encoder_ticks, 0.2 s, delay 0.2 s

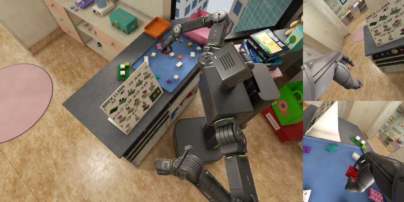R joints 69 123 -100 104 137 -38 -53, 254 -548 101, -2 18 -98, 99 11 0, 17, tips 14 18 91, 14 58 92, 5 38 54, -8 35 48, -19 35 44. L joints 134 90 -102 134 94 -81 31, 380 299 330, 0 0 -100, -97 26 0, 30, tips 13 -10 104, 12 -69 105, 5 -37 63, -8 -34 55, -17 -32 50. Torso joints 688. Base. Camera 397 388 1157, 1 -45 -89, -99 9 -6
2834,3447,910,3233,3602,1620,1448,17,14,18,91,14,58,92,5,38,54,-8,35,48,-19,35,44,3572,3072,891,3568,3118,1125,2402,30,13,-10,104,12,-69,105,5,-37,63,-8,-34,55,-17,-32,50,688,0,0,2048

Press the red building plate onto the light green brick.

2704,3409,1055,3100,3577,1690,1736,2,14,22,89,14,53,90,5,38,54,-8,35,48,-18,35,43,3572,3072,891,3568,3118,1125,2402,30,12,-10,105,12,-69,105,5,-37,63,-8,-34,54,-17,-32,50,688,0,0,2048
